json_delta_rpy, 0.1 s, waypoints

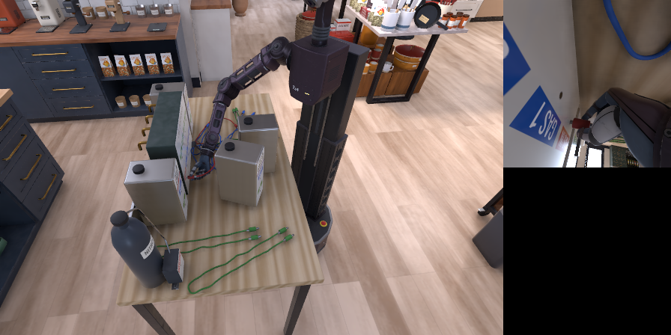R 601 -183 929, 95 30 10, 1 30 -96, 5, tips 10 26 105, 13 50 106, 6 37 57, -8 35 51, -18 34 45. Base. Camera 971 606 1830, -48 -51 -71, -73 68 0

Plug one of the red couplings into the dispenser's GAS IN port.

{"arm": {"position": {"x": -0.2, "y": -0.3, "z": -0.3}, "rotation": {"roll": 0.0, "pitch": 0.0, "yaw": -0.4}, "grip": 0.20, "thumb": {"thumb_x": 4.0, "thumb_y": -7.0, "thumb_z": -1.0}, "index": {"index_x": 0.0, "index_y": 11.0, "index_z": -1.0}, "middle": {"middle_x": 0.0, "middle_y": -0.6, "middle_z": 5.5}, "ring": {"ring_x": 0.0, "ring_y": -1.0, "ring_z": 4.6}, "little": {"little_x": 0.5, "little_y": -0.8, "little_z": 4.4}}, "base": {"forward": -0.2, "left": -0.1, "turn_left": 0.0}}
